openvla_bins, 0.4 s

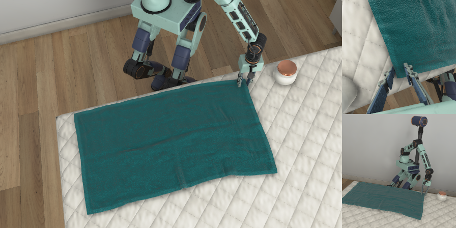R 351 -152 1646, 0 49 87, -99 10 -6, 33. Camera 2039, -8 -48 -88

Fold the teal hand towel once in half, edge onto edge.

120 130 129 127 127 128 27
